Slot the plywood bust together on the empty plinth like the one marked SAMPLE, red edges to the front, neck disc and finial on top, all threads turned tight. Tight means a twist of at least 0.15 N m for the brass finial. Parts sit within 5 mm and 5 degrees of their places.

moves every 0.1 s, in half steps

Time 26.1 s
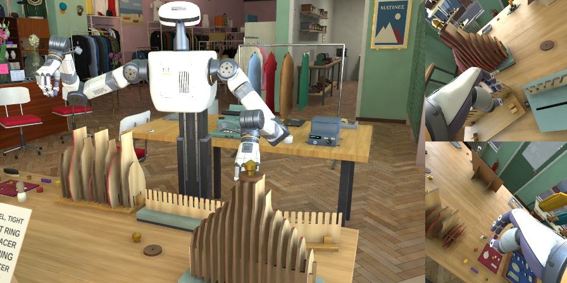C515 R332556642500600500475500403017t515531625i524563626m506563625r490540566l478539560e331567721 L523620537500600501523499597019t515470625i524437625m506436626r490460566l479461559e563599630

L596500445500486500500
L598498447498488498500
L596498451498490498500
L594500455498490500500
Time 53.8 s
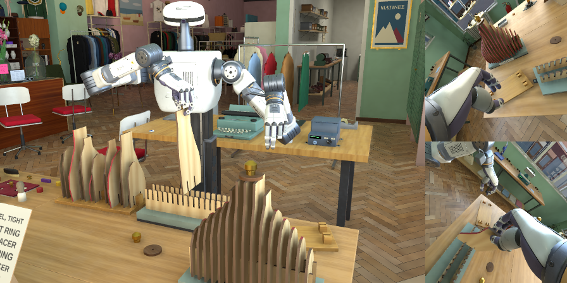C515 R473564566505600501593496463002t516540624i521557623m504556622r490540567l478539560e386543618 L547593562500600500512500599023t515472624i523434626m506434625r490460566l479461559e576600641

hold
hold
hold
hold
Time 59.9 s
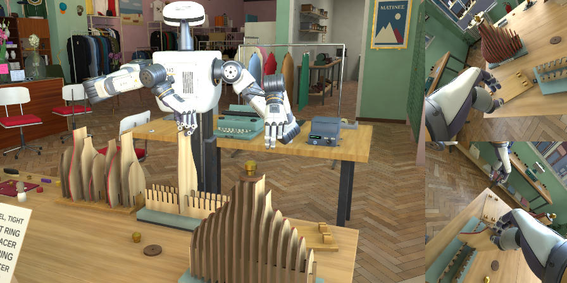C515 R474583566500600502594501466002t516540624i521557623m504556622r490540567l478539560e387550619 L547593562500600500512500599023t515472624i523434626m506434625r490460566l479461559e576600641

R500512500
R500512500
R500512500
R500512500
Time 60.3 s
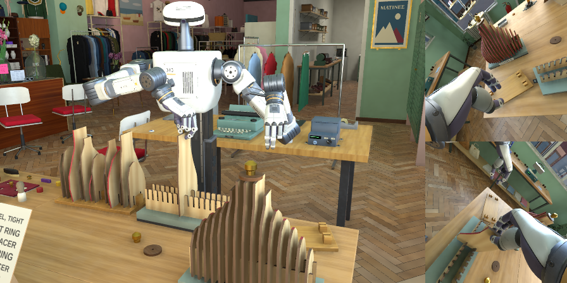C515 R474585566500600502594500466002t516540624i521557623m504556622r490540567l478539560e386552619 L547593562500600500512500599023t515472624i523434626m506434625r490460566l479461559e576600641

R500510500
R500510500
R500510500
R500508500
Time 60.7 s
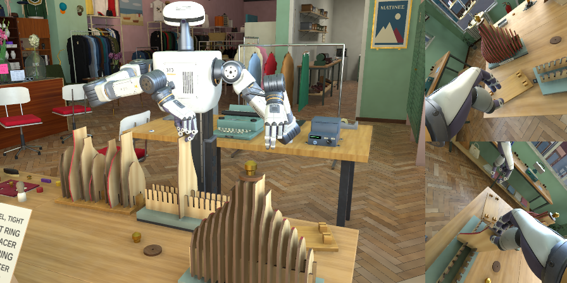C515 R474588566500600502594500466002t516540624i521557623m504556622r490540567l478539560e386554620 L547593562500600500512500599023t515472624i523434626m506434625r490460566l479461559e576600641

hold
hold
R500492502t500508497i500496498m500497498
R500484500t500503499i500498499m500499499
R500470500t500499500i500501500m500501500
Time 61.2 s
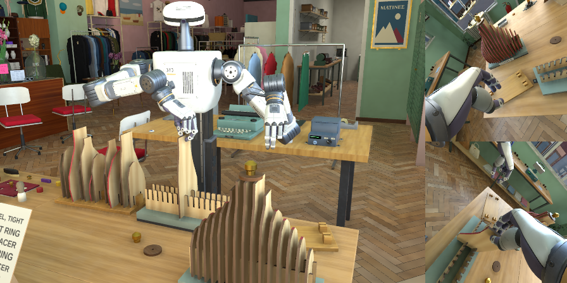C515 R474587566500600502594500466002t516540624i522557623m504556622r490540567l478539560e386553619 L547593562500600500512500599023t515472624i523434626m506434625r490460566l479461559e576600641

R500460500e500472496
R498446502
R494442502
R486442508t500496500i501499501m501500501
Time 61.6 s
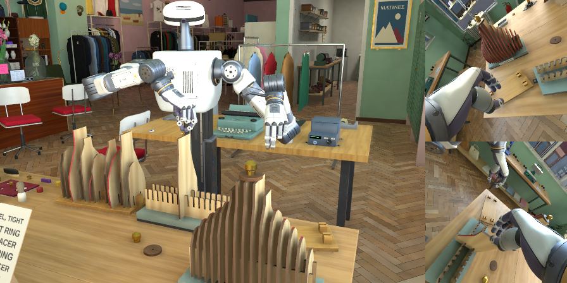C515 R473577566500600501594500466004t516539624i521558623m504557622r490540567l478539560e386547619 L547593562500600500512500599023t515472624i523434626m506434625r490460566l479461559e576600641

R476452517i501500501m502501502
R457472529t500496500i502501501m502502502
R439490540m501502502
R423506548e423510538
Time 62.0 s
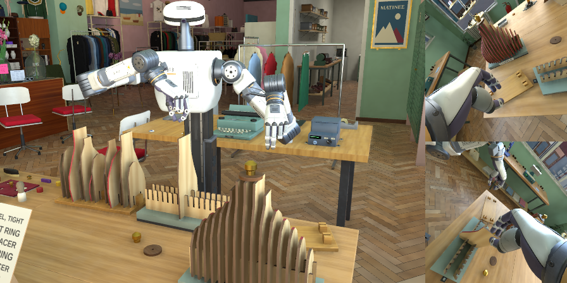C515 R466570571500600501594500466009t515535624i523559625m506559624r490540567l478539560e378546622 L547593562500600500512500599023t515472624i523434626m506434625r490460566l479461559e576600641

R414514555i500501501m500501501e415514548
R410516559e412516559
R408510559500498500500
R408506559
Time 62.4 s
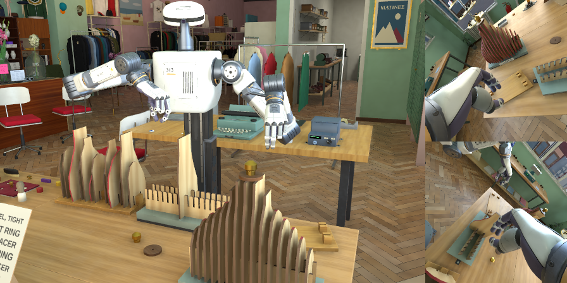C515 R448573583500600501594500466010t515534624i523560626m506560625r490540567l478539560e360549633 L547593562500600500512500599023t515472624i523434626m506434625r490460566l479461559e576600641

R406502557
R408502557
R410502557500498500500
R415506552e442500582
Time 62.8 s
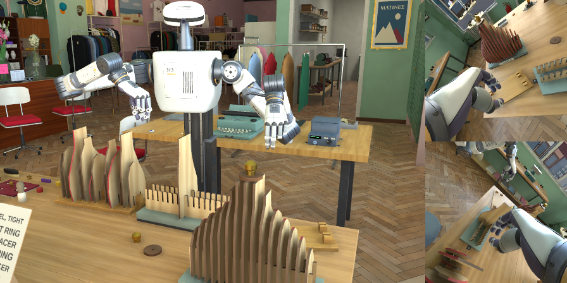C515 R429573594501600500594500467010t516534624i523560626m506560625r490540567l478539560e346551649 L547593562500600500512500599023t515472624i523434626m506434625r490460566l479461559e576600641

R425510548
R443520536
R461528525
R480528513
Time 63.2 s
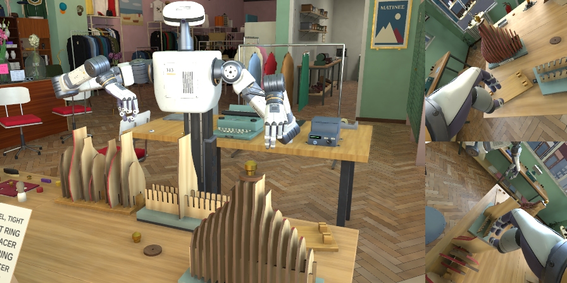C515 R417577602501600500595499468010t515534624i523560626m506560625r490540567l478539560e338552663 L547593563500600500512500599023t515472624i523434626m506434625r490460566l479461559e576600641

R490526506
hold
hold
R500500500
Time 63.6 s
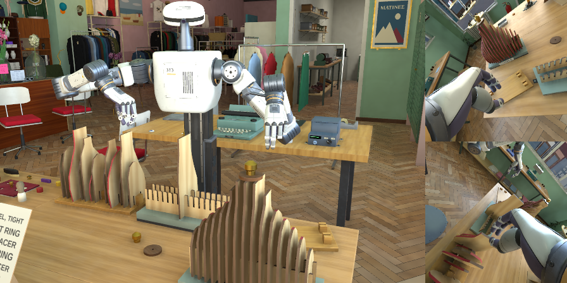C515 R415580603500600500595500468010t515534624i523560626m506560625r490540567l478539560e337553665 L547593562500600500512500599023t515472624i523434626m506434625r490460566l479461559e576600641

hold
hold
R502518498t500496501i500503500m500503500
R502538498498500502500
R502550500m500503500
